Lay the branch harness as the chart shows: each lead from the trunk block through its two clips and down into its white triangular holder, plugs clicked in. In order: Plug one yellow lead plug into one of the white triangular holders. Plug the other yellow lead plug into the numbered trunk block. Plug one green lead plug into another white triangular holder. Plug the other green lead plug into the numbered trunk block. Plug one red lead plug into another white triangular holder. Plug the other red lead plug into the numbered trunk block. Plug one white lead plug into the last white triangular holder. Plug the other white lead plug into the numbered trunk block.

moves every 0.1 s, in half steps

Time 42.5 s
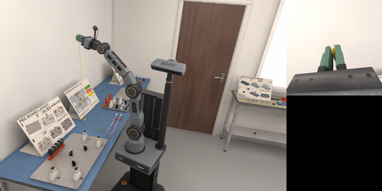C524 R396545586408474530531500595010e495621553

hold
hold
hold
hold
hold
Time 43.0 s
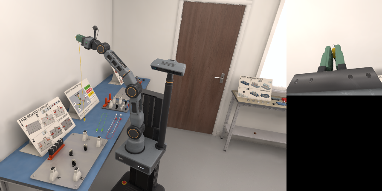C524 R396545586408474530531500595010e495621553

hold
hold
hold
hold
hold
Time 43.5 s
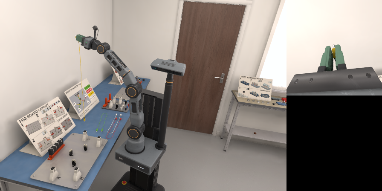C524 R396545586408474530531500595010e495621553

hold
hold
hold
hold
hold
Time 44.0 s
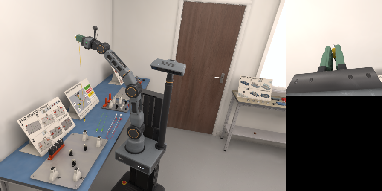C524 R396545586408474530531500595010e495621553

hold
hold
hold
hold
hold
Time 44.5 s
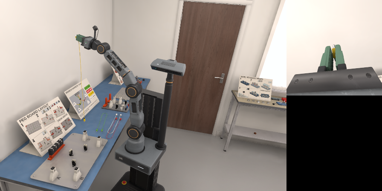C524 R396545586408474530531500595010e495621553

hold
hold
hold
hold
R515516521496506491500
